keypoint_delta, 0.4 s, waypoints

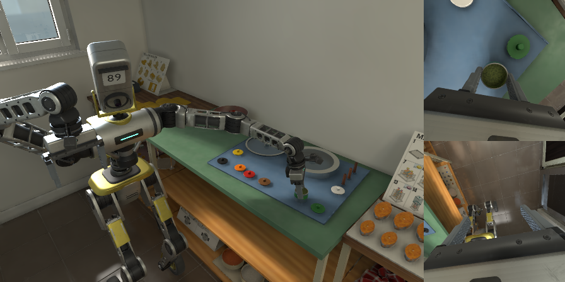R -359 439 630, 0 100 0, -76 0 -64, 110. L 336 773 933, 23 97 -8, -35 0 -94, 53. Base. Camera 1641, -2 49 87, 100 4 0

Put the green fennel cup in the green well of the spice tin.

R500500500 L495459522503499508497499491 B500500500
